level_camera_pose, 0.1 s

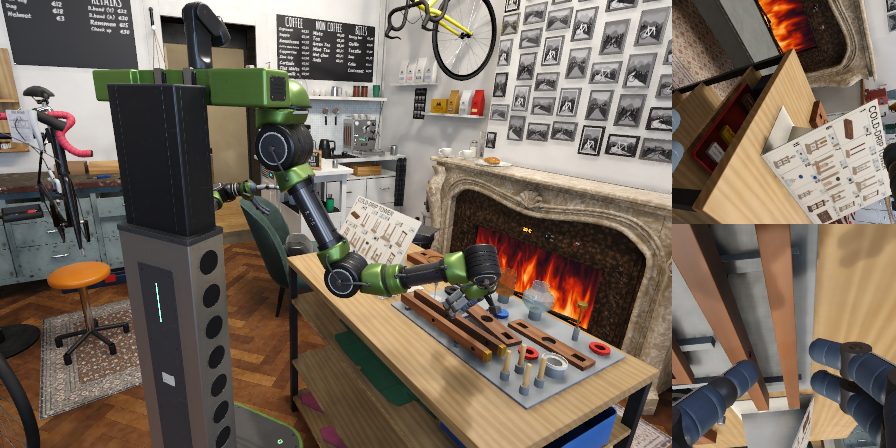R 354 546 946, -24 87 44, -88 -1 -47, 33, tips 0 -25 146, 12 24 147, -12 24 147. L -274 434 1673, 90 40 19, 44 -84 -32, 126, tips 0 75 145, 12 -74 147, -12 -74 147. Base. Camera 657, 1 31 95, 100 -2 0
R589636486476587544412499453033t500500500i500500500m500500500 L432608668590540519544416468126t500500500i500500500m500500500 B500500500

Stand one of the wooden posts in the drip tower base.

R588641487476587544412499453033
